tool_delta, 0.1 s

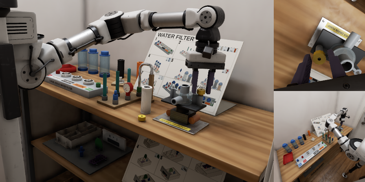R 217 238 784, 0 100 0, -100 0 -1, 34. Base. Camera 365, 1 31 95, 100 -5 0

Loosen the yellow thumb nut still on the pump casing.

R500500501500500558500 B500500500
